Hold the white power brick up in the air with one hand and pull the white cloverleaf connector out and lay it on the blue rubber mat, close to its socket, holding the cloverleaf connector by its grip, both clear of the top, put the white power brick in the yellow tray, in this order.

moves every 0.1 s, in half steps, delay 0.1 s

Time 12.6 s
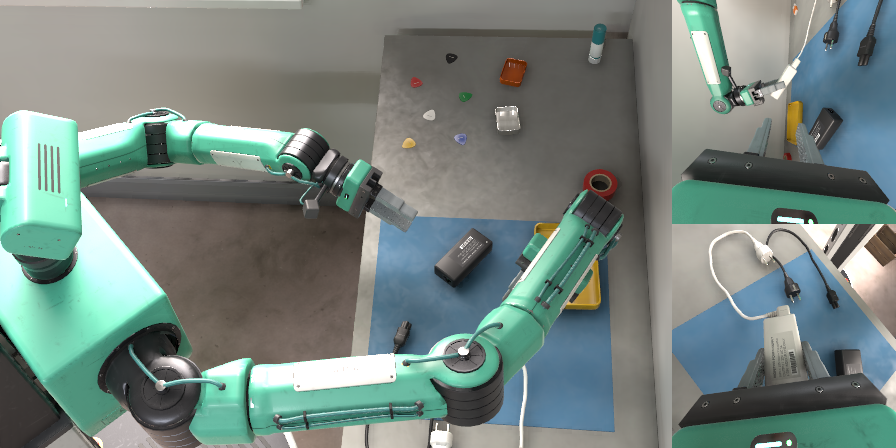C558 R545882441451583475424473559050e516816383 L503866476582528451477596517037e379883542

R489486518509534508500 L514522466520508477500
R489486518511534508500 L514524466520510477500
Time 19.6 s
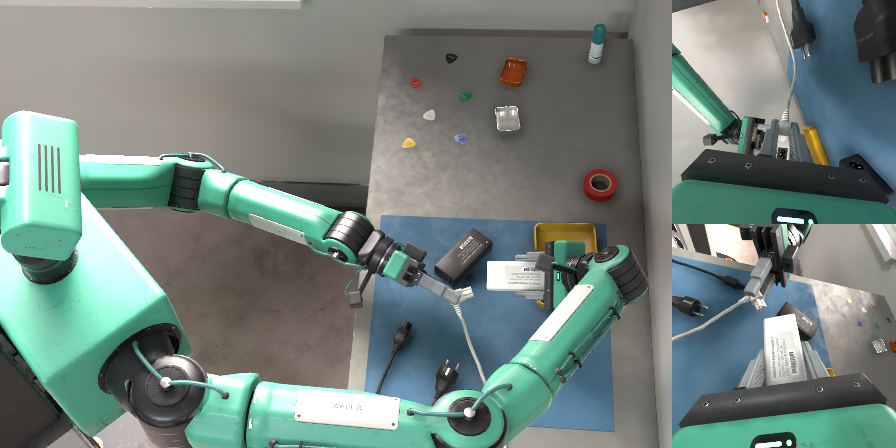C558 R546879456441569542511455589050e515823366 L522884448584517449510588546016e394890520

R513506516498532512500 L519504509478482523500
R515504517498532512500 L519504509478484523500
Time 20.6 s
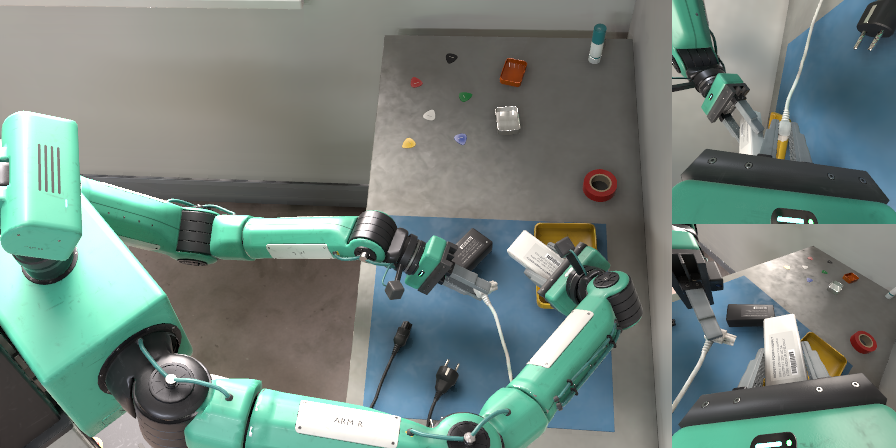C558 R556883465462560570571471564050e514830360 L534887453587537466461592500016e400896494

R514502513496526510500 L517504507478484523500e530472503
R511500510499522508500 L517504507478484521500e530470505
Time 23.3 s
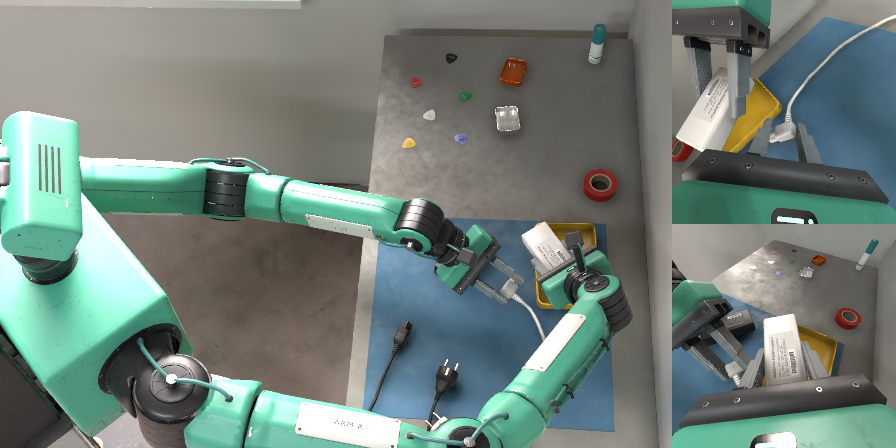C558 R561885469476559577588480543050e514830358 L546896458573562472435552445035e417873505

R511502510498524510500 L470480509500500500507
R512502512498528512500 L462472512
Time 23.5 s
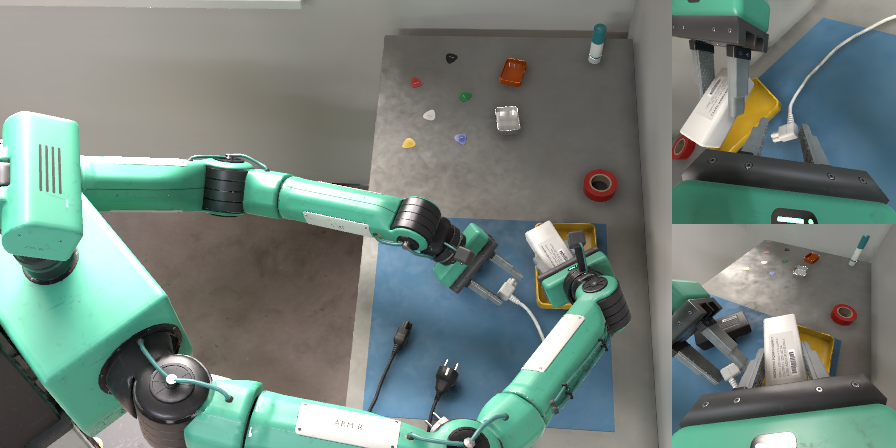C558 R562886470480559578592483536050e514830358 L544895458573562472435552445047e417873507

R514504513498530510500 L457462515500500500503
R516504513496530510500 L453448516
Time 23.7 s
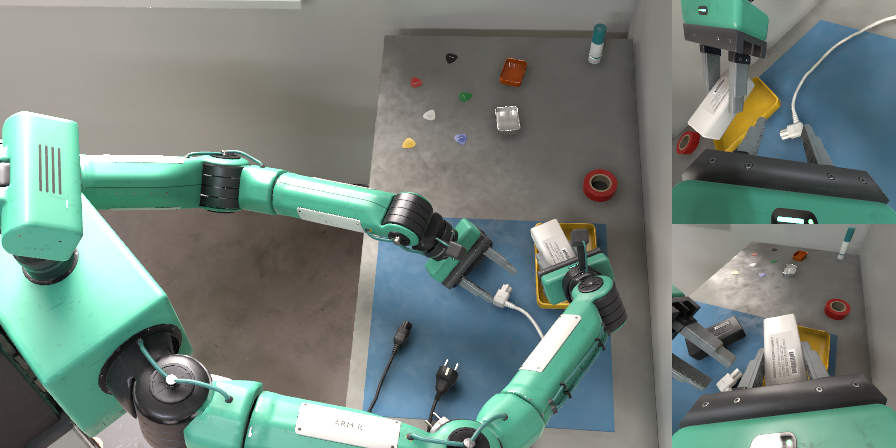C558 R564887471486559579596488527050e514830358 L540892459573562472435552445054e414875510

R514504513496530512500 L450434518
R512502510498528512500 L448424522
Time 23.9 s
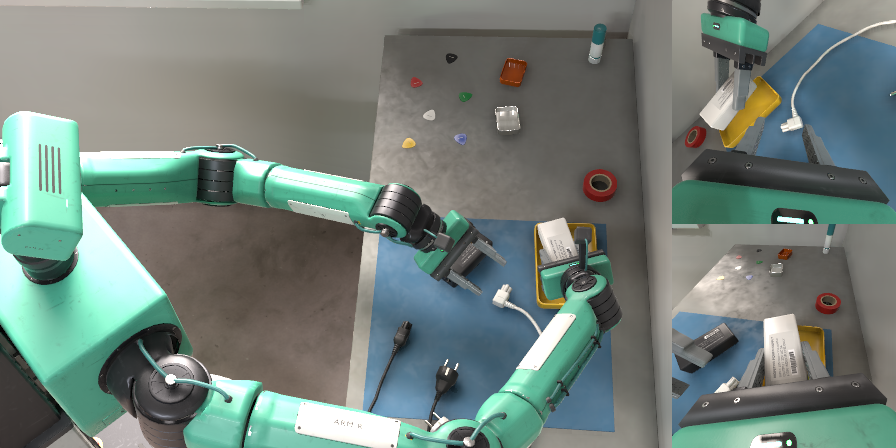C558 R566888473493560580598492515050e514829358 L535887461573562472435552445057e412875515

R511500508499524508500 L450424520
R507502505499518506500 L452428518
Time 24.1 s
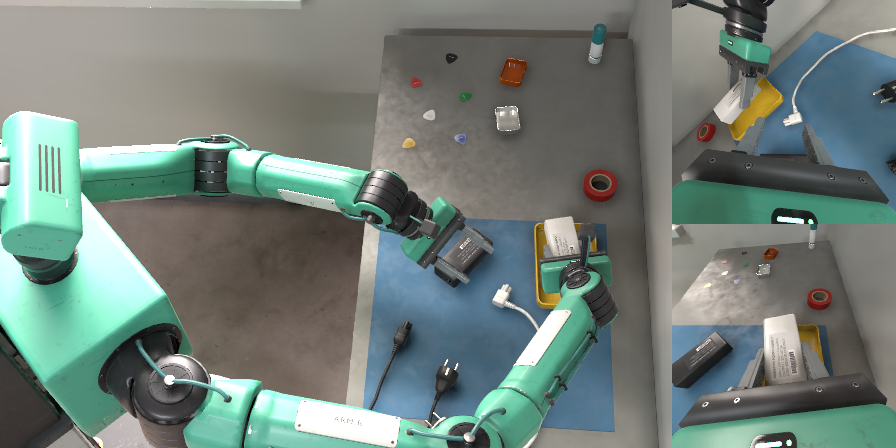C558 R568888474499560580600496505050e514828358 L529879464573562472435552445057e410874520

R503500505499512504500 L463442514e495488519
R502498502500506502500 L476464510
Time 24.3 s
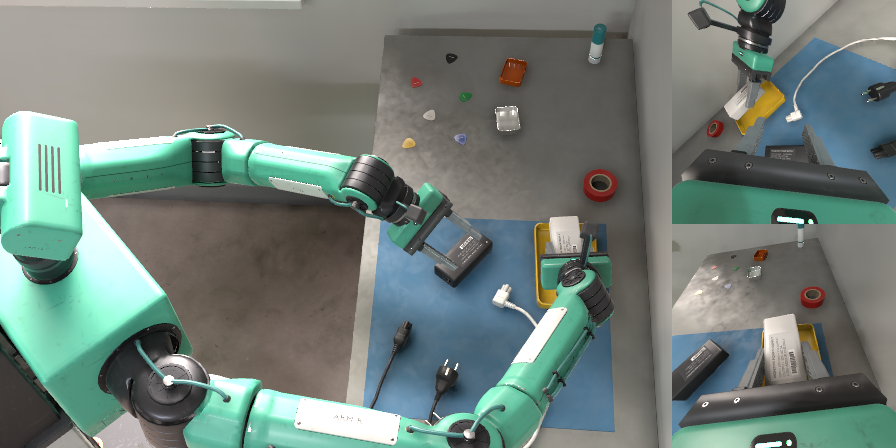C558 R569889475503561579600499497050e514827359 L524871466573562472435552445057e409872524

L487480504
R498496500500502500500
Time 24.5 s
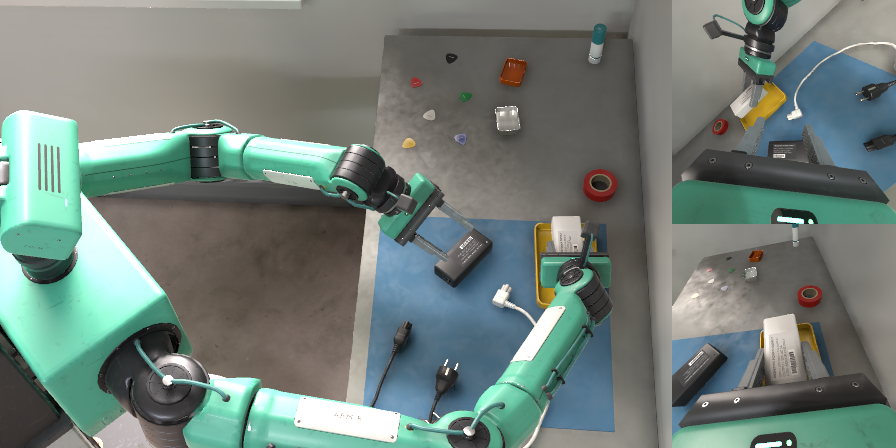C558 R569889475504561579600500495050e514827359 L522867467573562472435552445057e408872525

hold
hold
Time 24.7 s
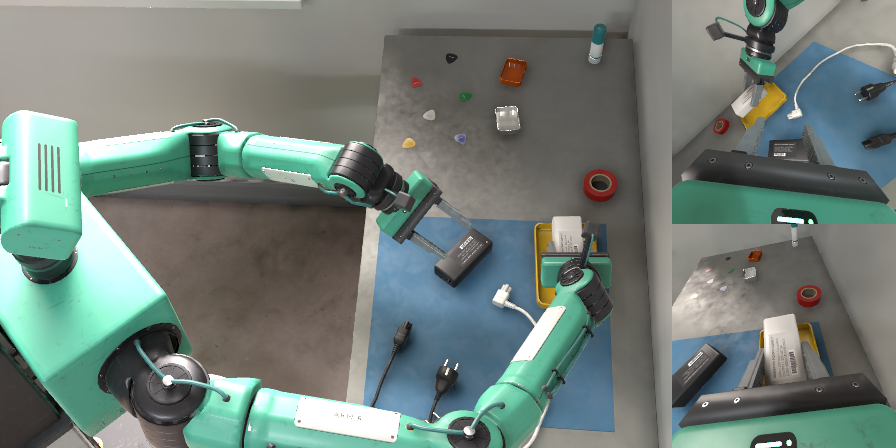C558 R570889475505561579600500494050e514827359 L521866467573562472435552445057e408871525

hold
R497500493500496500500
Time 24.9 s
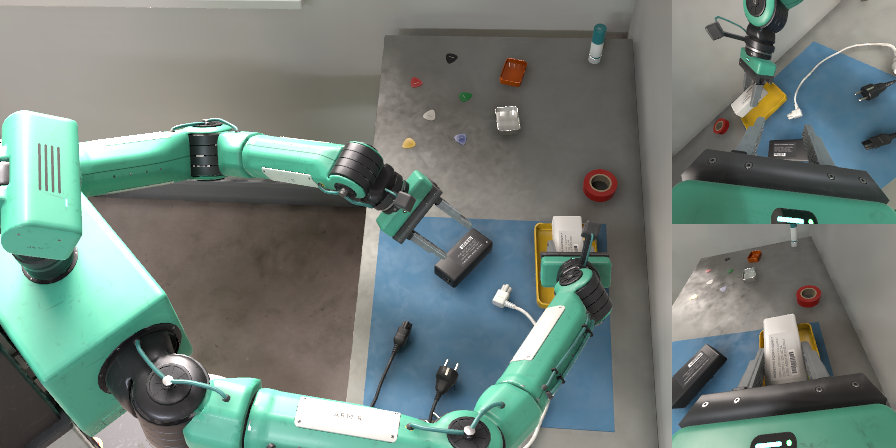C558 R570889475505561579600500494050e514826359 L521866467573562472435552445057e408871525

R498506488500494500500
R501514484500494500500
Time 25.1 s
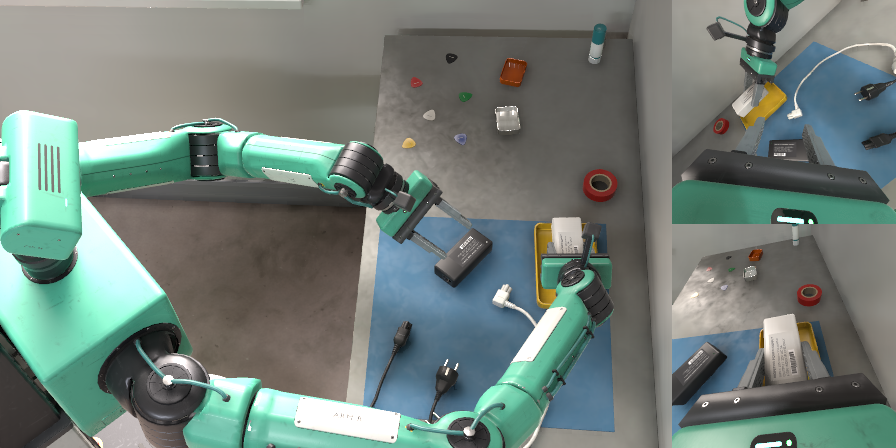C558 R570890474503561579600500496050e514827359 L521866467573562472435552445057e408871525

R499524482498492500500
R499532484498492500500
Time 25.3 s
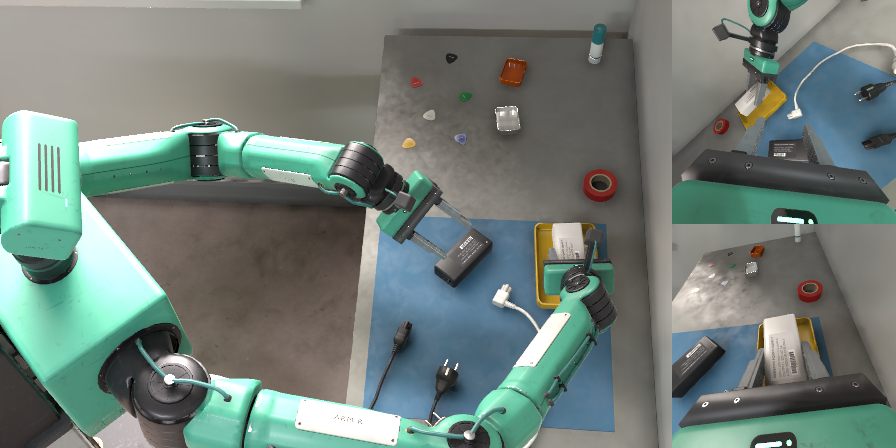C558 R570892472501562579600500498050e514829359 L521866467573562472435552445057e408871525

R498536488500494500500
R497530493
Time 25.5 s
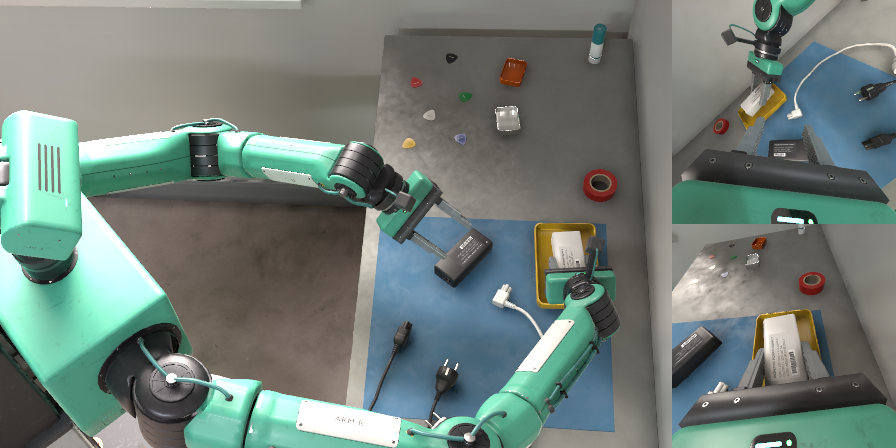C558 R570897470499562578600500501050e514831359 L521866467573562472435552445057e408871525

R496520497
R496512499
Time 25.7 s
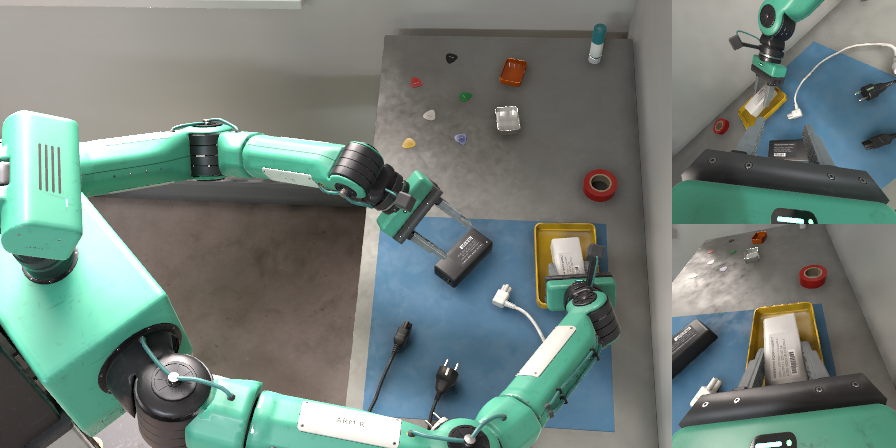C558 R570900470498562578600500502050e513834360 L521866467573562472435552445057e408871525

R498504502
R498498502
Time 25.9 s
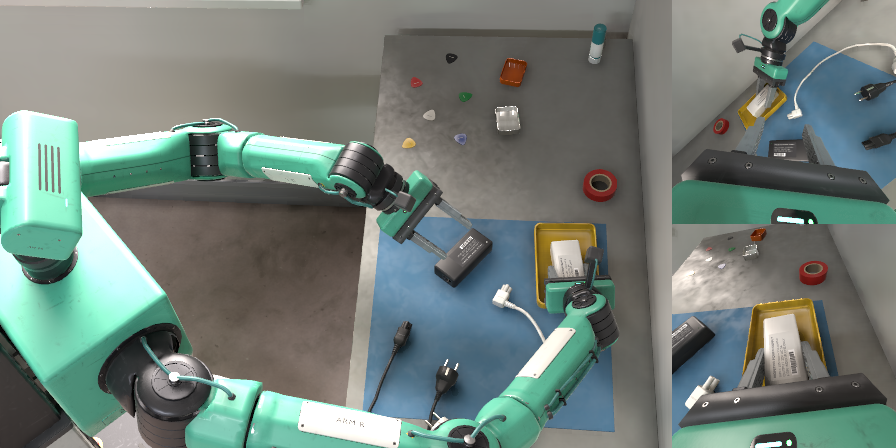C558 R570902470498562578600500502050e513835360 L521866467573562472435552445057e408871525

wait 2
R496498499
R496500499500500498518
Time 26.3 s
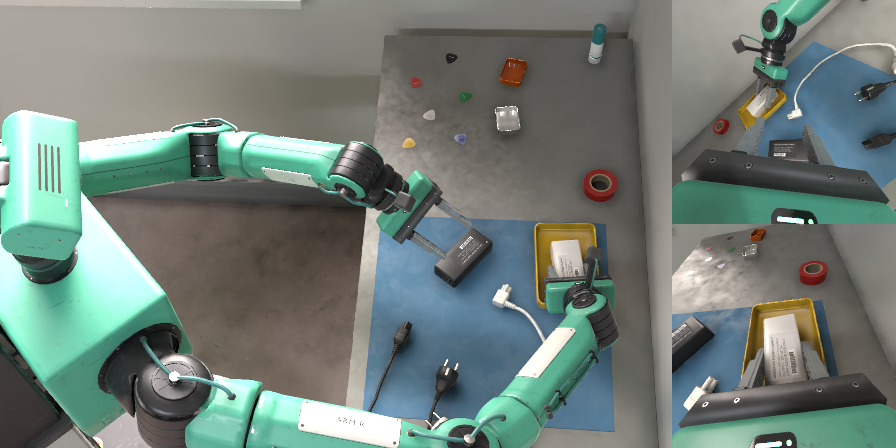C558 R570902470498562579600500502050e513835360 L521866467573562472435552445057e408871525

hold
hold
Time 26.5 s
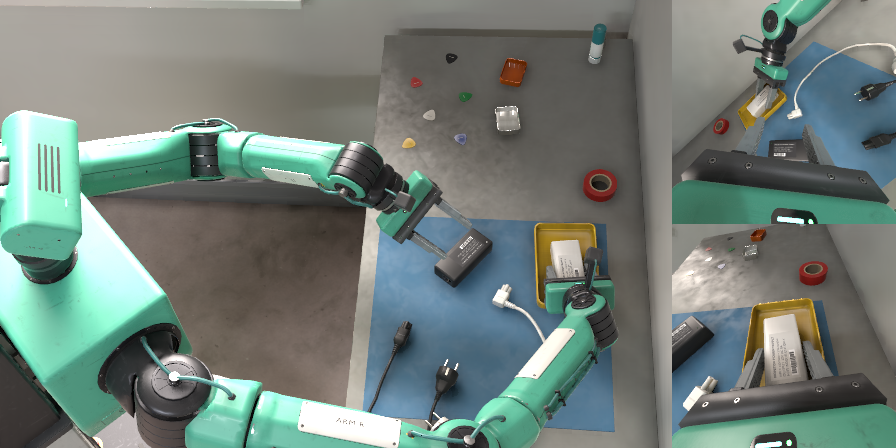C558 R570902470499562579600500502066e513836360 L521866467573562472435552445057e408871525

R498498500
R498496500
R497490495
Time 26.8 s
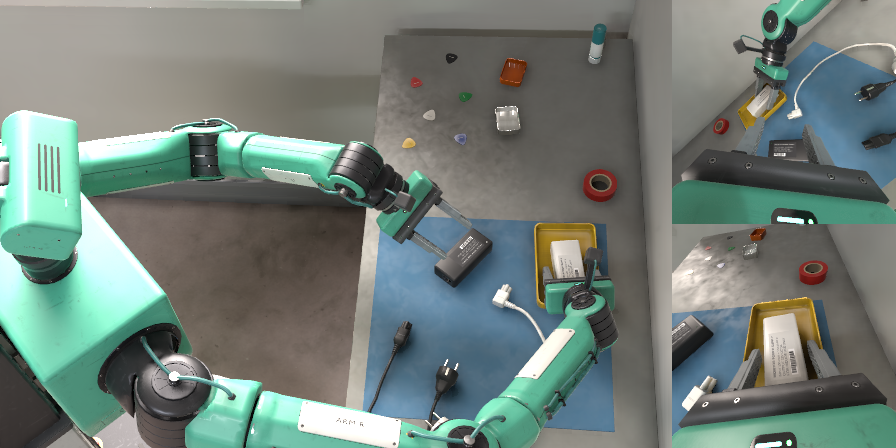C558 R570902470499562579600500502068e513836360 L521866467573562472435552445057e408871525

R496482487
R498466473
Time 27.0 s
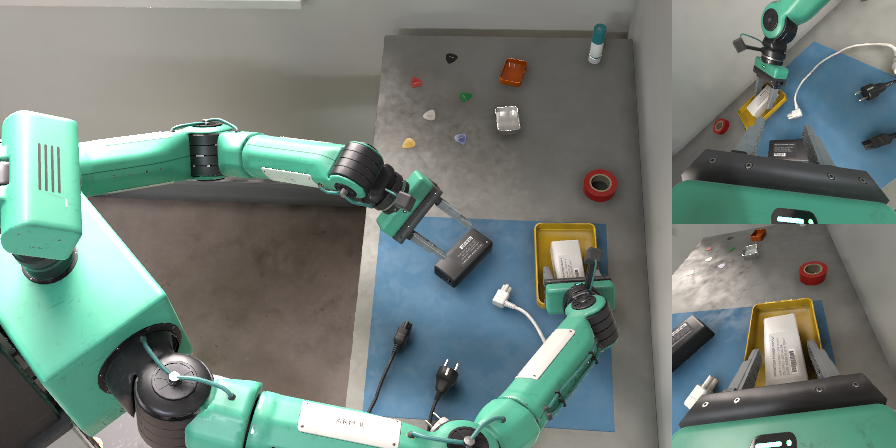C558 R570901469499562579600500502068e513835359 L521866467573562472435552445057e408871525

R499450459
R498436449
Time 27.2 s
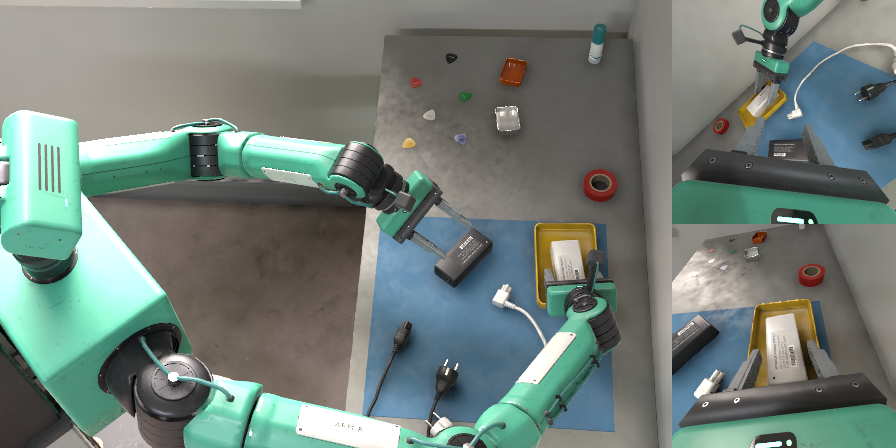C558 R570897466499562579600499502068e513834357 L521866467573562472435552445057e408871525

R497430445
R497428445
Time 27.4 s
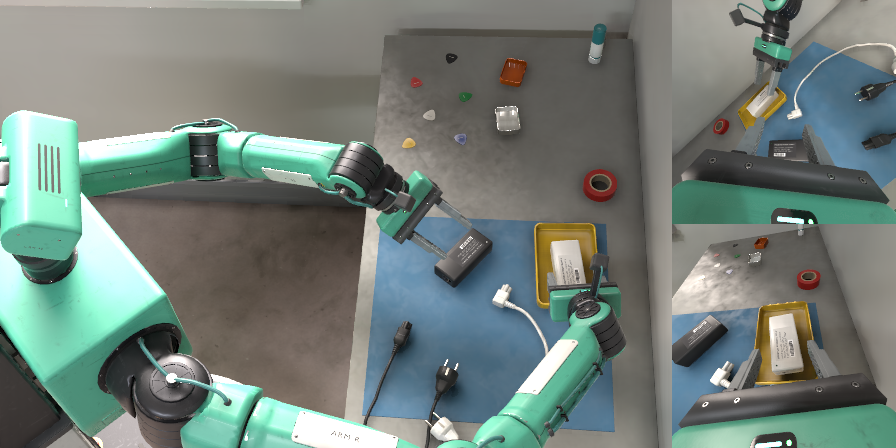C558 R570890460499562579600499502068e512830351 L521866467573562472435552445057e408871525

R496432449
R498450463
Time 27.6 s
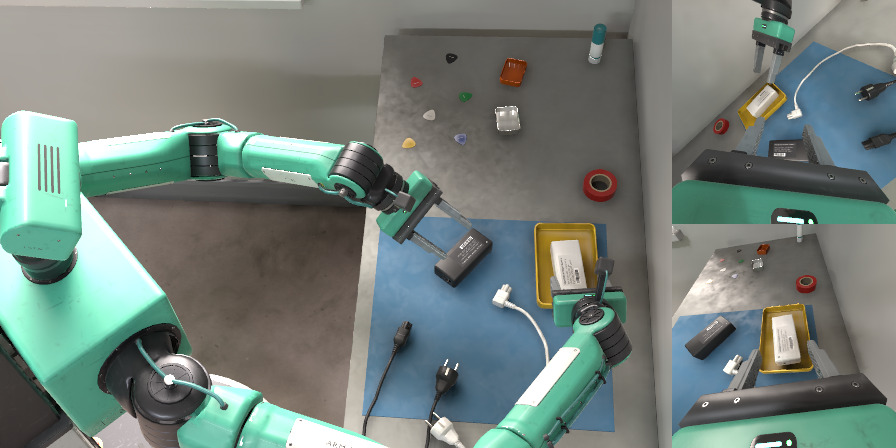C558 R570883454499562579600499501068e510827344 L521866467573562472435552445057e408871525

R498470477
R497486491
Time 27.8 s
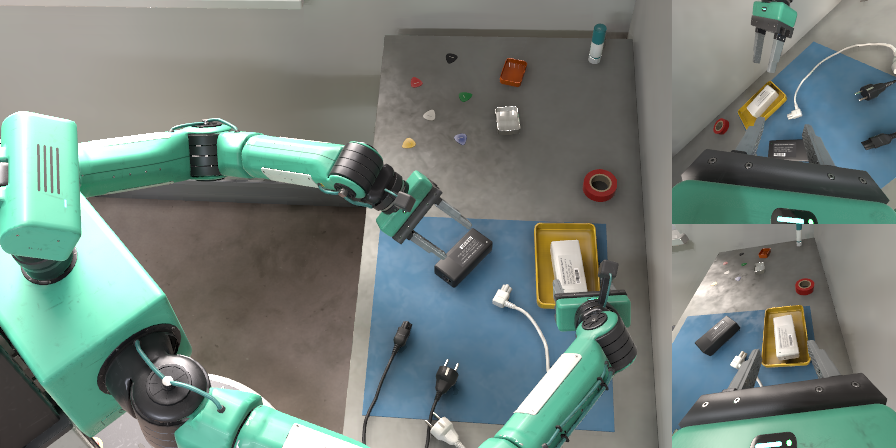C558 R571878450499562579600499502068e508825340 L521866467573562472435552445057e408871525

hold
hold
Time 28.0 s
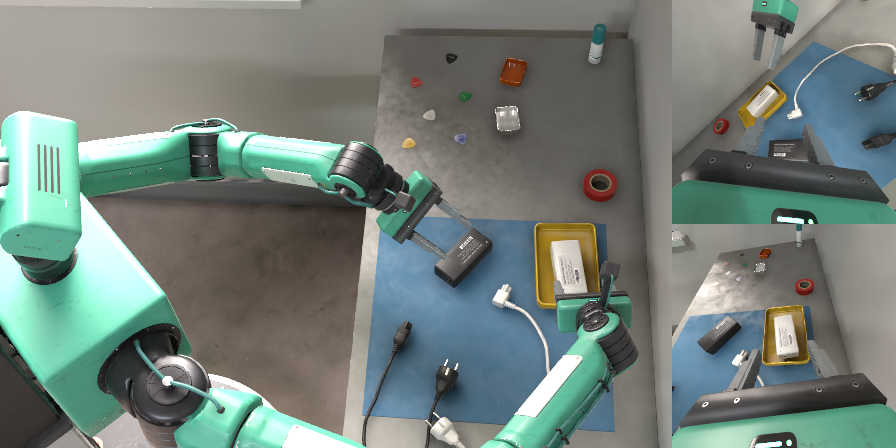C558 R571877449499562579600500502068e508824339 L521866467573562472435552445057e408871525

hold
R496496499
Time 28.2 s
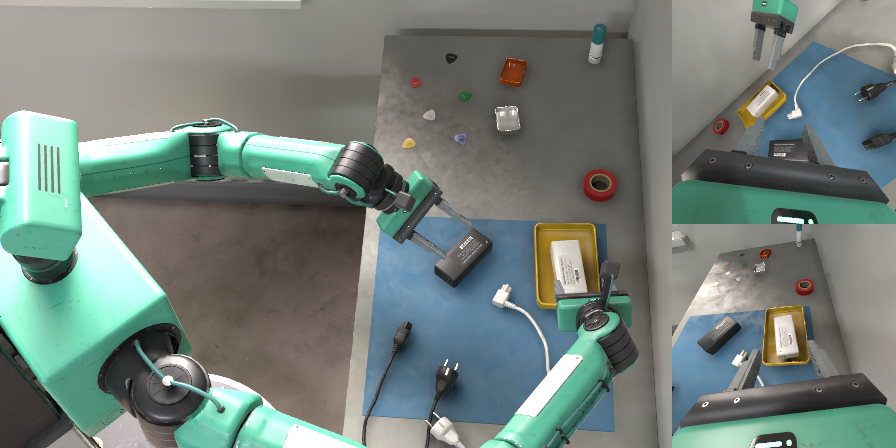C558 R571877449499562579600500502068e508824339 L521866467573562472435552445057e408871525

hold
hold
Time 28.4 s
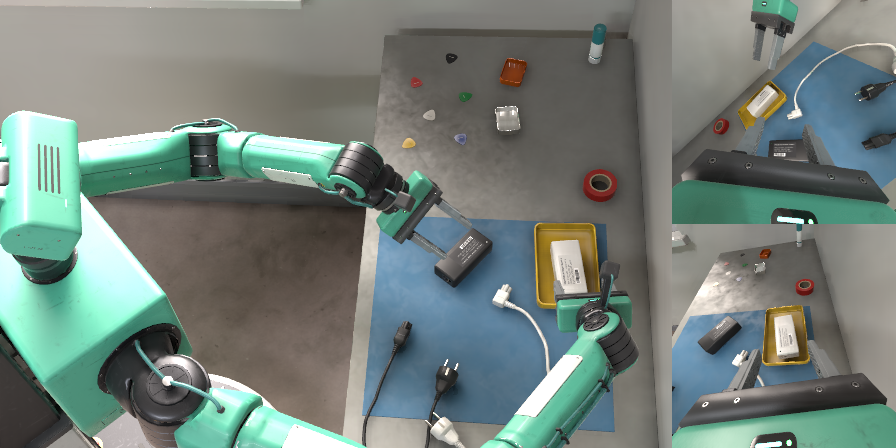C558 R570877449499562579600500502068e508824339 L521866467573562472435552445057e408871525

hold
hold
